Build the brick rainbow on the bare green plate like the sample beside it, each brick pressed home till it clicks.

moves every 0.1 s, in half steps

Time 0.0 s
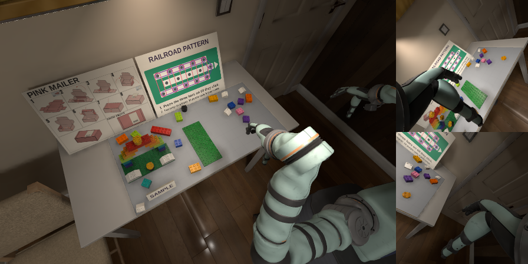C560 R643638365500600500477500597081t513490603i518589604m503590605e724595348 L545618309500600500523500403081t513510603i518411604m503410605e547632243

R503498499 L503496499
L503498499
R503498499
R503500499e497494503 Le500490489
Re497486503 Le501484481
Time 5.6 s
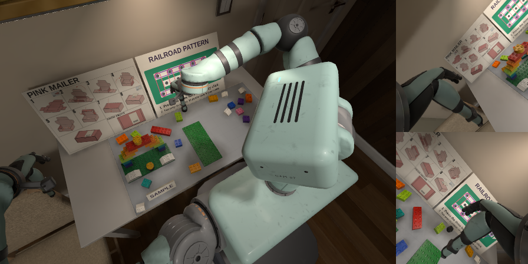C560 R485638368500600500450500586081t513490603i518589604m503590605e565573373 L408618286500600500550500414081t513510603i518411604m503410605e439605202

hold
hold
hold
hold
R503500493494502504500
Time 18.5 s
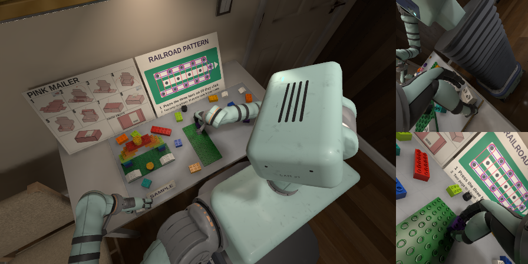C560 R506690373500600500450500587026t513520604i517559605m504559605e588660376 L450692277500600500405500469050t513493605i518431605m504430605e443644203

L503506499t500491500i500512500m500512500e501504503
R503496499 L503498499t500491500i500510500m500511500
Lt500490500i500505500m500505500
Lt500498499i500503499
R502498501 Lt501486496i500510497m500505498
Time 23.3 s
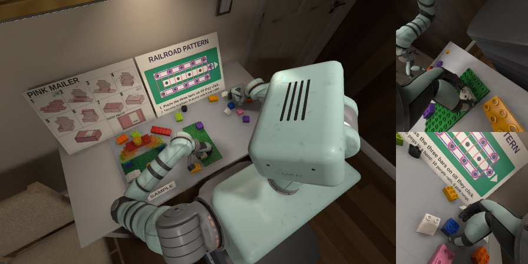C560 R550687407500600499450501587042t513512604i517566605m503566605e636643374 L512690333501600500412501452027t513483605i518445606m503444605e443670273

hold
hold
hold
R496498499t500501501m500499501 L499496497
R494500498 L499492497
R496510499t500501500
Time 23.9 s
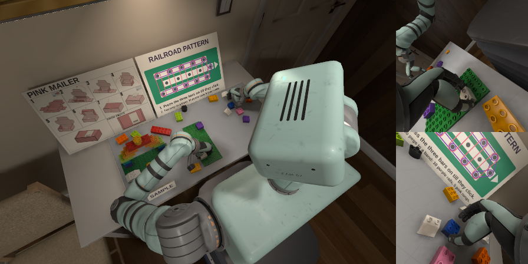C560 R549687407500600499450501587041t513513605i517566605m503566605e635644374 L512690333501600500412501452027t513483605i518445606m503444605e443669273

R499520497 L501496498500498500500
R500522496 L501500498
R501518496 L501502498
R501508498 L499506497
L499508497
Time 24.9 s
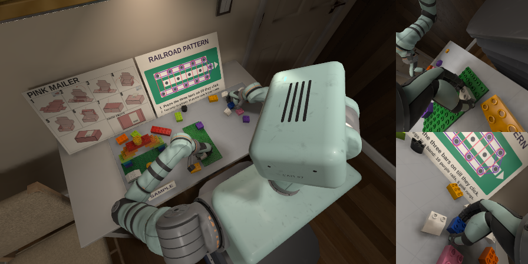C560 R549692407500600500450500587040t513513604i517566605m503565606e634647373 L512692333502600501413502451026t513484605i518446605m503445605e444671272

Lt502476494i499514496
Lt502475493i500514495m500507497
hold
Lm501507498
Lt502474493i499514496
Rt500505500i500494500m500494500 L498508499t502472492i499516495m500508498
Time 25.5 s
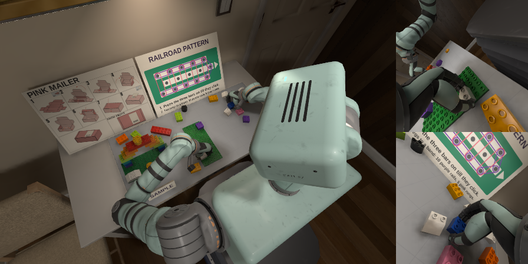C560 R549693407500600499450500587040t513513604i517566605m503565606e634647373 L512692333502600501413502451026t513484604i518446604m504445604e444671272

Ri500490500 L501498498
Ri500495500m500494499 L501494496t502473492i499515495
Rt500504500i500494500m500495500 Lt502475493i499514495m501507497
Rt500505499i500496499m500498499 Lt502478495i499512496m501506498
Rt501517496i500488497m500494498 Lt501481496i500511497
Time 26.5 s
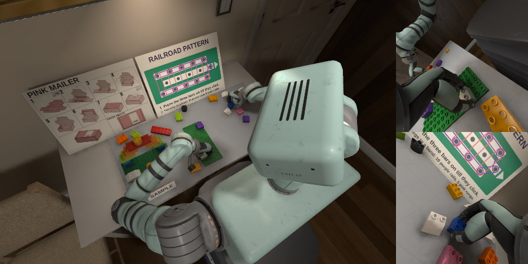C560 R549692407500600499450501587026t513519604i517557605m504558605e635646373 L512692333501600500413501451027t513484605i518445605m503444605e444670272

R499444497t503528490i500482494m500490497
R501446498t503524492i500484495m500492497
R501470498t502521494i500486496m500493498
Rt502518495i499488497m500494498
Rt502516496i499489497
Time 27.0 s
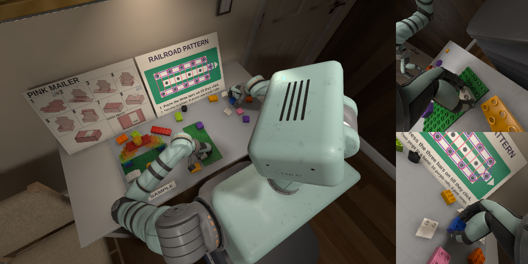C560 R549683407500600499450501587026t513519604i518557605m504558605e635641375 L512692333501600500413501451027t513484605i518445605m503445605e444670272

Rt502514496i499490497m500495498
Rt501514497
Rt501517496i499488497m500494498
Rt502523493i499485495m500492497 L499498497
Rt503527491i499483494m500491497
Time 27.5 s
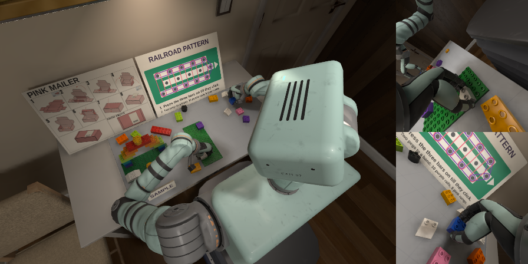C560 R549683407500600499450501587026t513518604i517557605m503558605e635641375 L512692333501600500413501451027t513484605i518445605m503445605e444670272

Lt501483497
hold
hold
Rt502524492i500484495m501492498 L499496497t501487498i499508498m500504499
Rt501523493i500485495m501493498 Lt500496499i500503499m500501499
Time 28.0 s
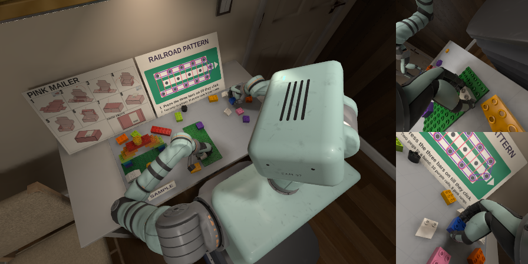C560 R549683407500600499450501587026t513519604i517557605m503557605e635641375 L512692333501600500413501451027t513485605i518445605m503445605e443670272

Rt501522494 L501496498t500501500i500499500m500499500
Rt501521494i500486496m500493498 Lt500501500i500499500m500499500
Rt501519495i500487497m500494498 L501496498t500501500i500498500m500498500
Rt501518495i500489497 L499492497t500502500i500497500m500497500
Rt501517496 L499476497t500505500i500493500m500493500
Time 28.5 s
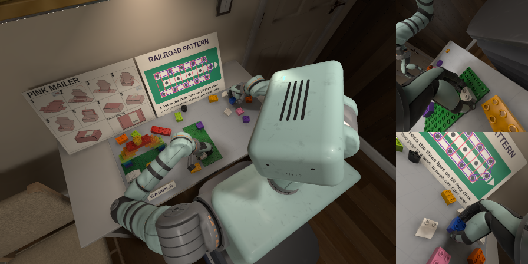C560 R549683407500600499450501587026t513519604i518557606m504558605e635641375 L512690333501600500413501451033t513487605i518442605m503442605e443670273

Rm500495498 L499458502t500509500i500487500m500487500e491482524
Rm500494498 L491440522502504501500t500512500i500483500m500484500e487468546
R497498497t501519495 L482434547502506501500i500486500m500487500e485454561
R483496487t502520494i499488496 L472442573503508503500t500504500m500492500e492452565
R468492473t502521494i499487496 L468456590504508501500e504458563
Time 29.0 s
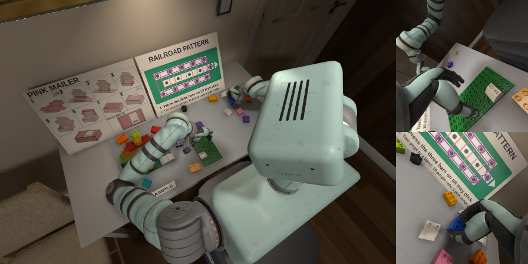C560 R547683406500600500450500587026t513518604i517557605m504558605e634642376 L507676346500600502410500456062t513499605i518424606m503424605e440660285

R449490455500502500500t502522494i500486496m500493498 L464468595504508501500e512466558
R430488441t502524492i500485495 L463474597504508501500
R420488435m500492497 L463478597506508502500i499500500
R415486431t502523493 L462478599506508502500
R416486429497500501500 L461482601506508502500
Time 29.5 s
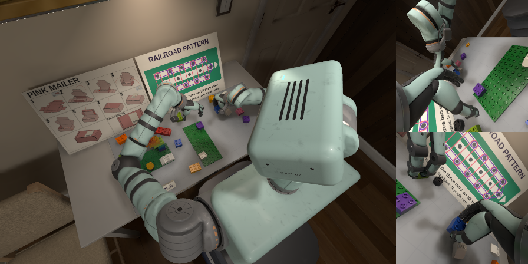C560 R527680390500600500451500587026t513519604i518557605m503558605e614649381 L497670374499600504407501463062t513498605i518423606m503423605e444650302

R415486431 L462492599506508502500
R417488432t502521494i499486496m500493498 L463508597506508502500
R422494434 L465528592507506505500
R442510450499500502500t502520494i500487496 L472554573507506505500
R465524467t501519495m501494498 L483570549506506502500
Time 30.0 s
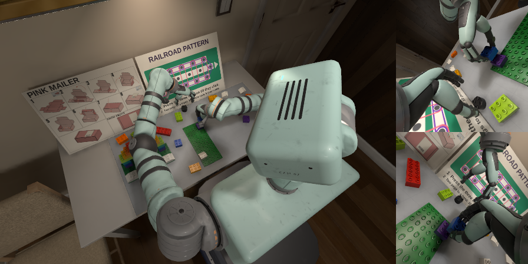C560 R507681374500600499451501587026t513519604i518557605m503558605e588654380 L488678398499600508404501470062t513498605i517423606m503423605e458642317

R485524484i500487496 L493566525505506504500
R496518494 L497552507
R501512498 L498528499
R503508499 L500508496502500501500
hold
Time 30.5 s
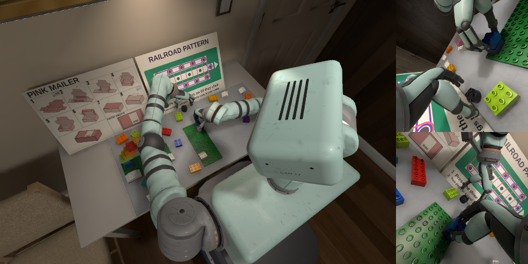C560 R506685373499600499451501587026t513518604i518557605m504558605e587656378 L487687400498600509404500473062t513498605i517423606m503423605e464643320

R501502498t502521494i499487496m500493498
Rt502522494i499486496
Rt502523493
L501500498i500501500m500503500
R503498499 L501512498t500494500i500507500m500508500
R503494499 L503524499t500490500i500510500m500512500
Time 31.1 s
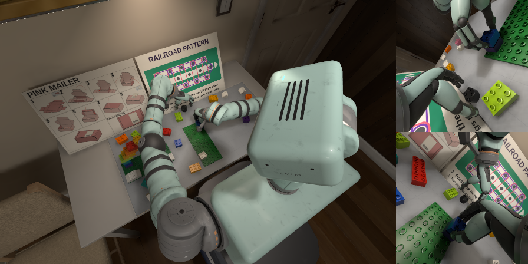C560 R506685373499600498451501587026t513519604i517557605m504558605e587656378 L487689400498600509404500473056t513496605i517427606m503428606e464644320

Ri500485495 L503524499i500510500m500512500
L501516496t500491500i500511500m500512500
Rt502521494i500486496 Lt500491500i500512500m500506500
Lt500491500i500506500m500506500
R501496496500502500500 Li500503500m500502500
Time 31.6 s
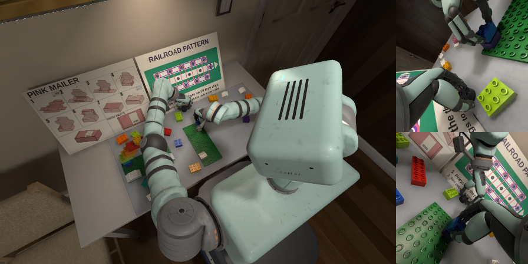C560 R506685373499600498451501587026t513519604i518557605m504558605e587656378 L487693400497600510404500473029t513483605i517441606m503442606e466645320

R503498499t502520494 Lt501492498i500508498m500506499
R503500499i499487496 L501496498t502483495i500515495m501508497
R501502498t502520495 Lt502480494i500517495m501509497
R501504498m500493498 Lt502479494i499516495m500509497
R501508498 Lm500508498
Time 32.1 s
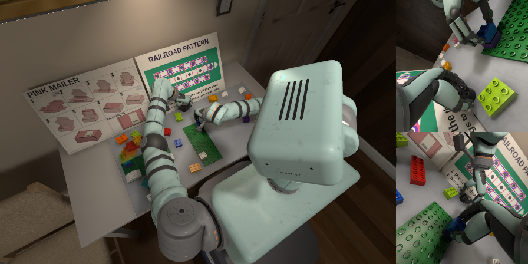C560 R506686373499600498452501588026t513518604i517557605m504557605e587657378 L487693400497600510404500473025t513482605i518444605m503445605e466645320

R501512498 L500490496
R501518498 L499482497t501480494i500514496
R501518498t502521494i500487496 L501458498t501481495i500513496m501506498
R501520498t503523493i500487496 L501440498t501483496i500512497
Rt503524493i500486496m500493498 L499458497t501484496i499511497
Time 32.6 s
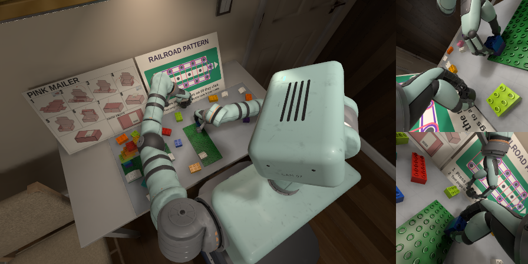C560 R506688373499600499452501588026t513518604i517556605m503557605e588658377 L487685400497599510404500473025t513482605i518444605m504445605e464643320

Rt503525492i500485495 L501484498t501485496m500505498
Rm500492497 Lt501486497i499510497
L498498499t501487497
Rt502519495i499489497m500494498 L498498499t501485496
R501502498t500507499i499496499m500498500
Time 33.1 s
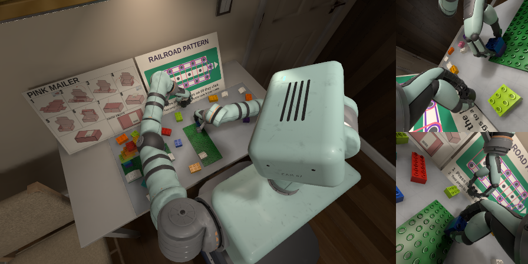C560 R506688373499600498452501588026t513518604i518556605m503557605e588658377 L487683400498600510404500473025t513483604i518444605m503445605e463642320

R501496496t500499500i500501500m500501500 Lt501483496i500511497
Ri500501500m500502500 Lt501482496i500512497m500506498
R501498496t500499500i500502500m500502500 Lt502481495i499512496
R501496496t500499500i500502500m500503500
R501492496t500495500i500507500m500507500 L502492494t502483496
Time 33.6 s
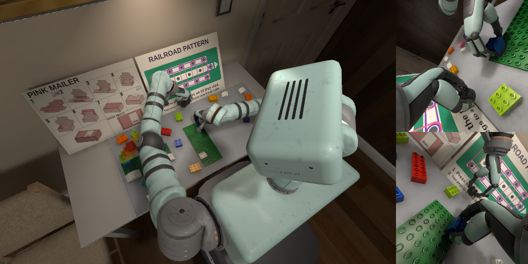C560 R506688373499600498452501588032t513515604i518559605m503560605e588658377 L487683400497600510404500473025t513482604i517444605m503445605e463642320

R499476497t500490500i500512500m500512500 L502476494500496500500i500511497
R503460499500498500500t500486500i500516500m500516500 L502458490500494500500
R523450502500484500500t500490500 L506438474500492500500
R547450507501470498500i500507500 L514428452500490500500
R565464510501466498500 L525450424500488500500
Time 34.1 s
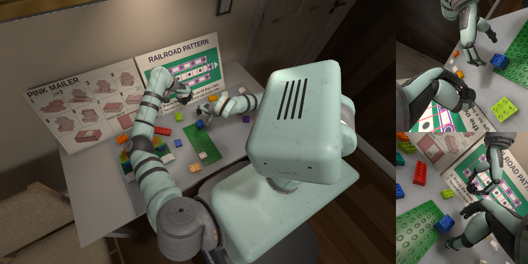C560 R513678375500600498439501580062t513502604i518576605m503577605e593653381 L489670393496599510406500465025t513482604i518444605m503446605e456642316

R577482512500464500500 L531480403500488500500t501484496m501505498
R580496514500464500500 L532508394499488497500
R582504516500464500500 L532526394499488497500
R580508516501464498500 L530536398499488497500e476554429
R580508514501462498500 L530540398498488499500e484554430
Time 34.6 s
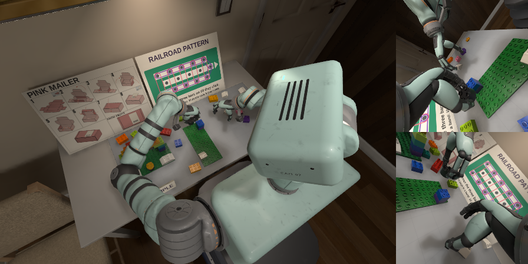C560 R535678379500600499416501554063t513502604i518576605m503577605e624647378 L497675366495599510411500454025t513483604i518444605m504445605e443655296

R580508514500462500500 L530542400498490499500
R580508514500464500500 L527544407498494499500
R580508516500464500500 L519548432498496499500
R578508515500464500500 L511548459
R576512514503464499500 L505534482
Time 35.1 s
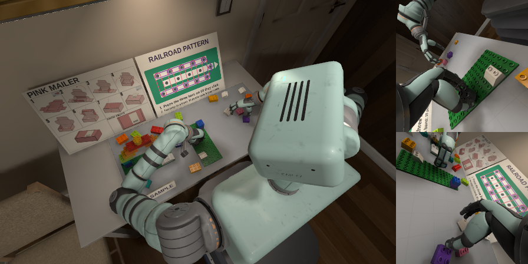C560 R557681383500600499403500523063t513502604i518576605m503577605e650632367 L503687348495599510413500450025t513483604i518444605m504445605e442666280

R572518515503464499500e541456464 L502522494
R551524511500472500500e522486476 L501514498
R528528504500480500500e508502490 L501508498
R513518501e501510496
R503504497503496499500e498508499
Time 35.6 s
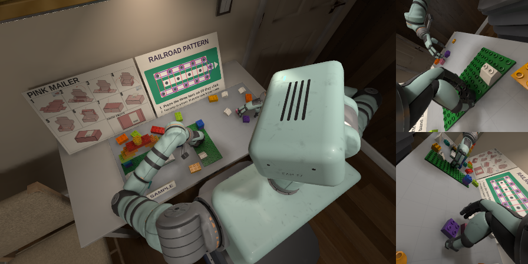C560 R567687386500600500400500504063t513502604i518576605m503577605e656626361 L503690348495599509413500450025t513483604i518445605m504446605e443668278

Re500504500
R499496497
R501500498t500503500i500497500m500497500
R499512497t500509500i500491500m500491500 L498496499
R500526496500498500500t500513500i500488500m500488500 L498494499
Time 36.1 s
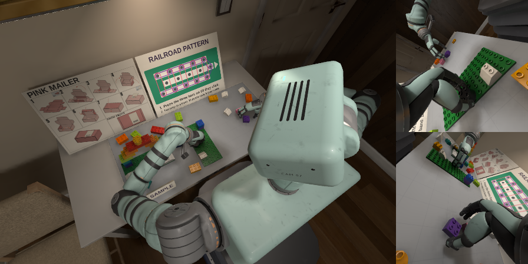C560 R567689385500600500400500503053t513506604i518571605m503572605e656628361 L503690348495599509413500450025t513483604i518445605m504445605e443668278

R500524496t500512500i500488500m500488500
R499516497t500511500i500488500m500488500 L499494497
Rt500510500i500495500m500490500
Ri500495500m500495500
Rt500499500i500499500m501500500 L501498498
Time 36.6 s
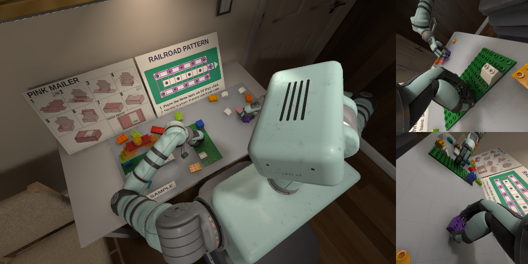C560 R567693385500600500400500503029t513518605i518560606m503559606e656631360 L503690348495599509413500450025t513483604i518445605m504445605e443667278

Rt501510497i500490498m501496498 L500500500t502483496
R501496498t502523493i499483495m500492497 L500500500e506506500
Rt503532488i499479493m500489496 L501502498e507508498
L499506497e506506496
Rt503532487i499478492m500488496 L499508497
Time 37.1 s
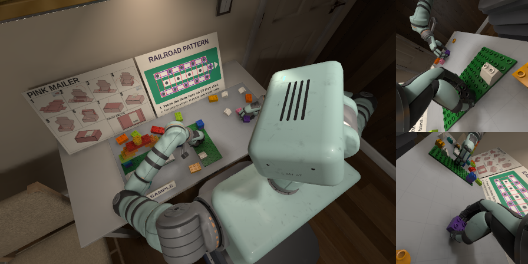C560 R567693385500600500400500503026t513520604i518558605m503558605e656631360 L503691348495599509413500450025t513483604i518445605m504446605e444669278

R499492497t503531488 L499512497
R499482497t503529490i499479493 L499516497
R499458497t502525491i500482494m501490497 L498516499
R498440499t502522493i501484495m501492498 L498520499t503481495i499512496m500505498
R498456499t501518495i501487497m501494499 Lt501479495i499512496m500507498
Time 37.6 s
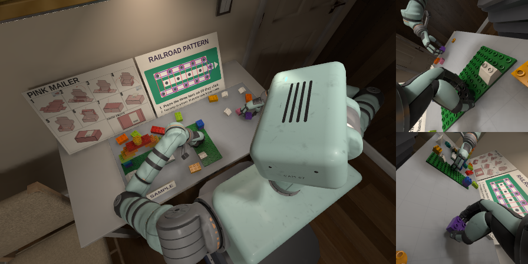C560 R567683385500600501400500503026t513519604i518557605m503558605e656625361 L503692348495599510413501450025t513483604i518446604m504446604e445669277

Rt500515496i500489497m501495498 L496518499t502477494i499513496
Rt500513497i499491498 Lt502474492i499515495m500508497
Rt500511498i499492498m500495499 Lt502473492
Rt501513497i500491498m500495499
Rt501519495i500488496m500493498 Lt502474493i499514496m501507498
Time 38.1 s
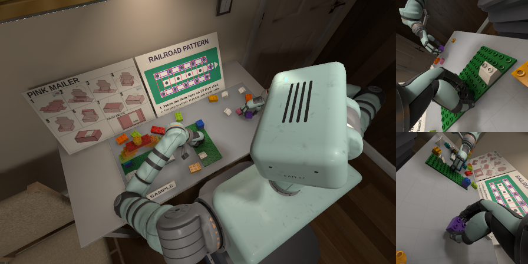C560 R567683385500600500400500503027t513518604i518557605m504558606e656624361 L503692348496599510413501450024t513483604i518447604m503447604e445669277

Rt502522494i500486496 L496512499t501487497i499507498m500503499
Rt502523493m500492497 L499500497t500500499i500501500m500501500
Rt502524493i499485496m500491497 L501496498t500501500i500499500m500499500
L501496498t500501500i500499500m500499500
R494494489500498500500 Lt500501500i500497500m500498500
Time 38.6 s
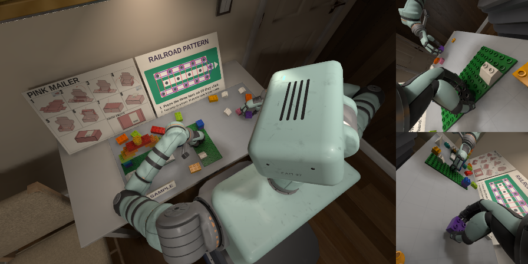C560 R567683385500600500400500502026t512518604i518557606m503557605e656623361 L503692349495599509413500450028t513486604i518446604m503446605e444669278

R483496476500494500500t502522494i499486496m500492498 Lt500502500i500497500m500497500
R466496459500488500500t502520495i499488496m500493498 L501486498t500507500i500487501m500488500
R451496443500484500500t502518495 L501468498t500512500i500479501m500484501
R442496428500480500500t502517496i499490497m500494498 L496462499498490499500t500512500i499480500m500483500
R436496422500476500500t502516496 L492470499499474497500t500507500i499489500m500487500
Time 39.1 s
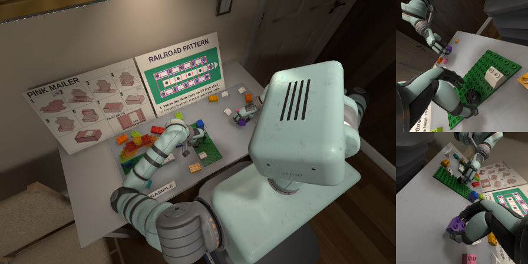C560 R555683371500600500401500488027t513518605i518557606m503557606e651631366 L503686349495600508416500445058t513498604i518425605m503428605e443666280

R433496419500476500500 L488478498499466497500t500502500e498502495
R431496418500476500500 L484482498499464497500e499504491
R432496420497476501500t501517496i499489497 L479486498499464497500e497502490
R432496420497476501500t502519495 L477490500498464499500e497500490
R434498421500476500500i499488497 L477494500498464499500
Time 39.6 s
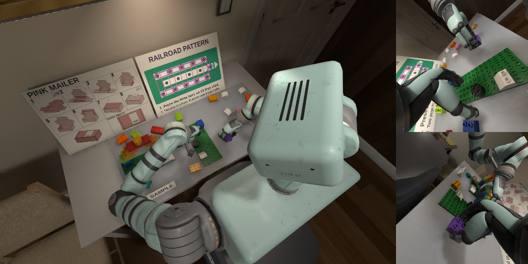C560 R536683350501600500406501466027t513518604i517557606m503557606e630647375 L498683349494600505440500420063t513498604i517423605m503423605e442666278

R436502422500476500500 L477494500499464497500
R446512434499480502500t501519495 L477496500499464497500
R465524457499484502500 L477496500499464497500
R483528476499490502500e478534485 L478496500499464497500
R495522490e495526485 L480498501499462497500
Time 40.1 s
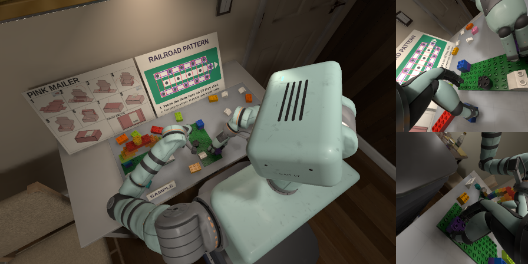C560 R526688337500600500412500452026t513518604i517557606m503557606e612657377 L491682349496600501471500404063t513498604i517423605m503423605e441667275

R501516498500500500500t501518496e502514490 L480498501498464499500
R503510499 L478498500500464500500
R501504498 L477500500501464498500
R501502498 L477504498501464498500
Rt501517496i500490497 L479506498501464498500
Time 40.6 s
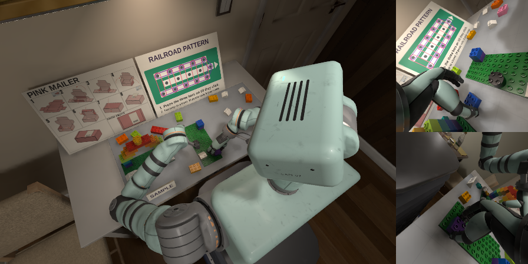C560 R526690337500600500412500452027t513518605i517556606m503557605e612659375 L486683349498600500502500400063t513498604i517423605m503423605e442669274

L481508499499464497500e520518499
L483512500499464497500
L489516500501468498500
Rt501520495i500489497 L496514499502478501500
L501506498500490500500
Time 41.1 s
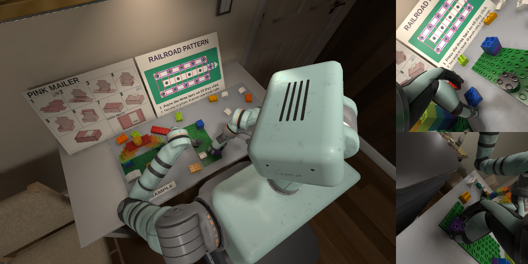C560 R526690337500600500412500452026t513518605i517556605m503557605e612659375 L482687350500600500532500405063t513498604i517423605m503423605e448674273

hold
hold
hold
R501496498 L501512498502498501500t500493500i500506500m501506500
R501494498 L501528498502496501500t500488500i500512500m501511500
R501494498 L499526497t500487500i500512500m500512500
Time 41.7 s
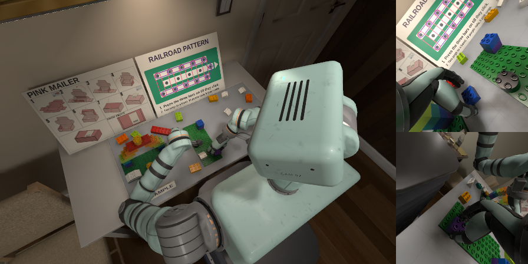C560 R526690337500600500412500452027t513518605i517556605m503557605e612659375 L482690350500600500534500406057t513495604i517426605m503426605e448675272

L501516496t500488500i500512500m500512500
Lt500490500i500511500m500512500
Rt501518496 Lt500492500i500505500m500505500
R501498498500498500500 Lt500498500i500505500m500505500
Lt501495499i500504499m500502499
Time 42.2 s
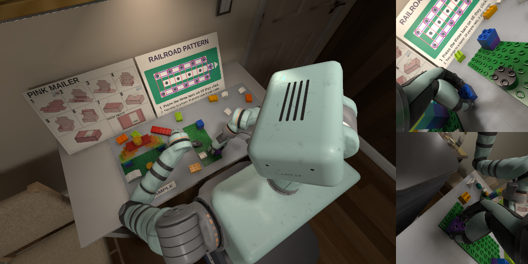C560 R526690337500600500412500452027t513518605i518556605m503557605e612659375 L482693349500600500534500406029t513482605i517441606m503440606e449675271

R499500497 Lt502483495i500512497m500506498
R499502497 Lt503470489i500519493m500509496
R501506498 Lt503468487i499520492m500510496
R503508499 L501496498t503468487i499522492m500512496
R501512498 L501492498t503469488
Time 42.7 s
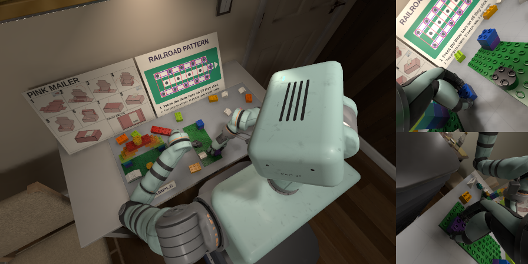C560 R526691337500600500412500452027t513518605i518557605m503557605e612659375 L482693349500600500534500406026t513480604i517442605m503442605e449675271

R500516500 L500482500t503470488
R502516501 L500458500t502473491i499519494m501510497
R502520501 L501442498t501477492i499516495m501509497
Rt502519495i500489497m501494498 L501458498t501481494i500514496m501507498
R502518501t502521494i500489497 Lt501484496i500512497
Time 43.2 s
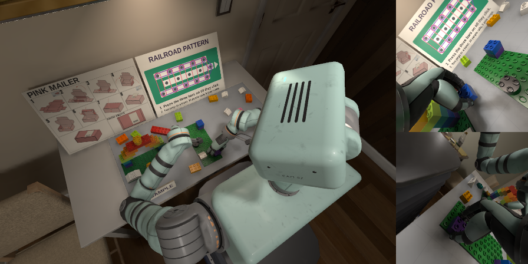C560 R525692337500600500412500452026t512517605i518555605m503556605e613660374 L482684349500600501534501406026t513481604i517442605m503442605e449674275

Rt502523493i500488496m501493498 L499496502t500485496i500511497m500506498
Rt502526492i499486496m500493498
Rt502529491i499484495m500492498
Rt503531490i499483495m500491498 Lt502479494i499513496m500507498
Ri499483494m500491497 Lt502475492i499516495m500509497e476478508
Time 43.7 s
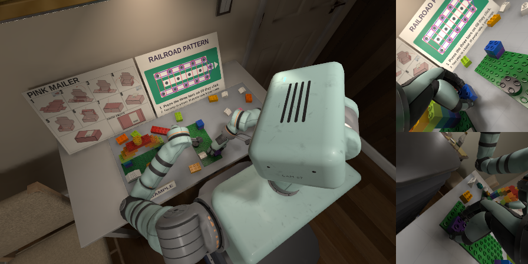C560 R525692337499600500412499452026t513517604i518555604m504555604e613660374 L482683349500600500534500406027t512481604i518442605m503442605e449674275

Rt503530490 Lt502474492i499517495e442442516
Rt503529491i499485495m500492498 L500496500m501510497e428416522
Rt502527492m500493498 L500496500e432404526
Rt502526492i500486496 Lt502475492m501509497e442400527
Rt502525493i500487497 Lt502477493i500515495m500508497e453398529
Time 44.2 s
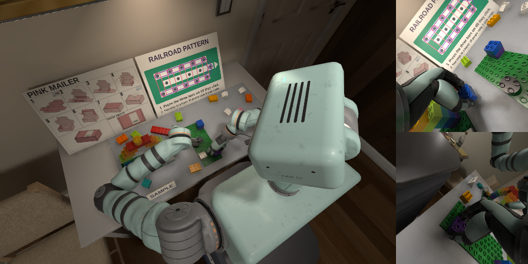C560 R525692337500600500413500452026t512517604i517554604m503555604e612660374 L482683349500600501534501406026t512481604i517443605m504442605e433653281

Rm501494498 Lt502480494i500513496m500507498e465400529
Rt502524494i499488497 L500496500498500499500t501481495i501512497e479428522
Lt501482495m500506498e492468510
Rt502523494m500494499
Ri499489497 L500498500t501483496i499511497
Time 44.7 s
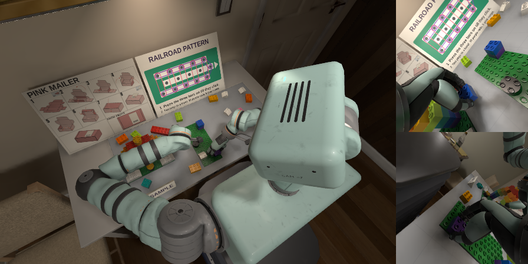C560 R525692337500600500412499452026t513517605i518554604m504555604e612660374 L482683349500600500534500406026t512481604i518443606m503442605e428638286

hold
R504516501t501518496i500491498m500496499
R503506499t500506499i500497499m500498499 Lt502481495i500512497
R499496497501500498500t500499500i500501500m500501500
R499496497t500499500i500501500m500501500
